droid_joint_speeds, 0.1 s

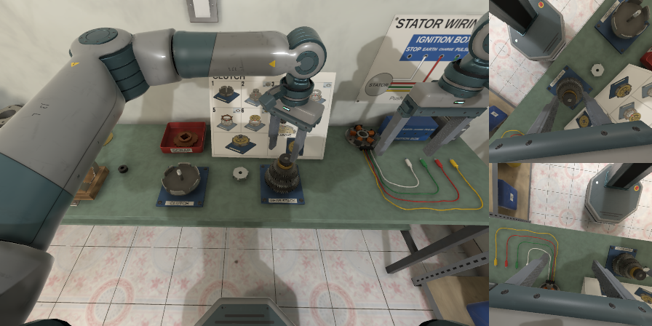R joints 96 69 -82 119 -82 101 -128, 488 -395 989, 0 0 -100, 2 100 0, 110. L joints 94 3 -89 94 -86 91 -130, 533 -109 939, 0 0 -100, 66 75 0, 60. Torso joints 644. Base. Head 0 50. Camera 133 -4 1365, 64 0 -77, 0 -100 0

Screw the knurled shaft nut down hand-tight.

[0.00, 0.01, 0.00, 0.00, 0.00, 0.00, -0.01, 0.14, 0.08, 0.45, 0.10, 0.70, 0.13, 0.06, 0.26, 0.53, 0.000, 0.000, 0.000, 0.00, 0.00, 0.00]
